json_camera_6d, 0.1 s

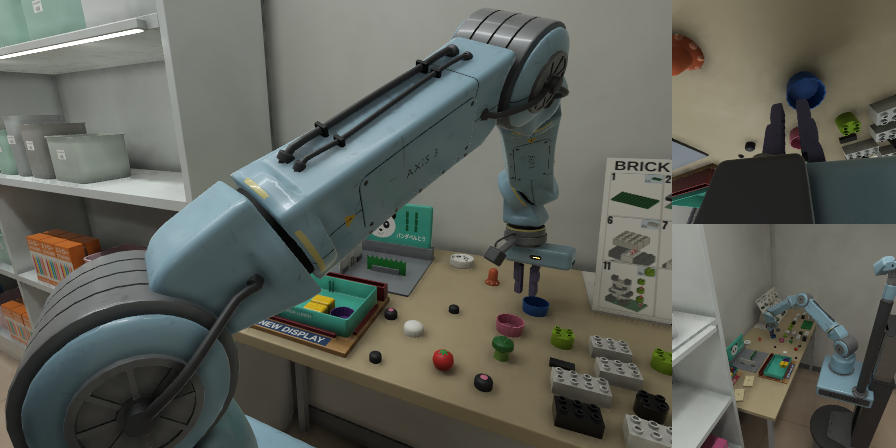R 351 118 682, 8 97 25, 72 12 -68, 13. Base. Camera 367, -3 -95 -30
{"arm": {"position": [0.351, 0.118, 0.682], "rotation": [0.685, -0.233, 0.691, 0.725, 0.118, -0.679], "gripper": 0.013}, "base": [0.000, 0.000, 0.000]}

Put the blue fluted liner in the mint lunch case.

{"arm": {"position": [0.351, 0.121, 0.683], "rotation": [0.685, -0.233, 0.691, 0.725, 0.118, -0.679], "gripper": 0.013}, "base": [0.000, 0.000, 0.000]}
